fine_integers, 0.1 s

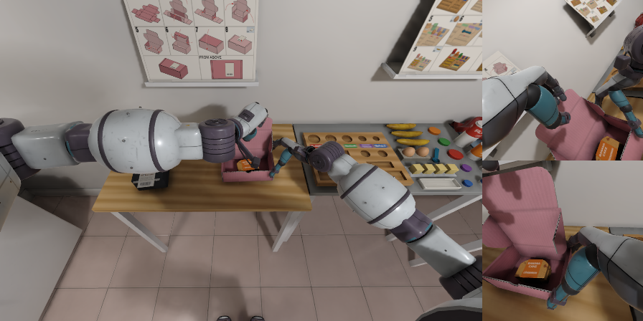R 648 -126 65, -1 62 -79, 100 0 -1, 119, tips 21 -16 151, 30 128 154, 6 127 155. L 625 -44 263, 51 -10 -85, -71 50 -49, 30, tips 22 -33 153, 30 -83 154, 6 -83 154. Base. Head 0 52. Camera 132 0 719, 62 0 -79, 0 -100 0
64763,-12566,6490,-18381,-18323,-6220,11900,2133,-1648,15075,2978,12777,15386,647,12661,15537,62516,-4425,26340,-12996,23437,-4813,2984,2170,-3279,15292,2991,-8284,15416,590,-8323,15423,0,0,0,5,9074

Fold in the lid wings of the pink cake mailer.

64733,-12573,6132,-18367,-18423,-6289,10838,1712,816,15568,3069,11442,15719,545,11437,15611,63531,-3722,27521,-15136,22580,-4464,2993,2179,-3244,15299,2989,-8305,15421,579,-8306,15377,-10,3,0,-16,9075
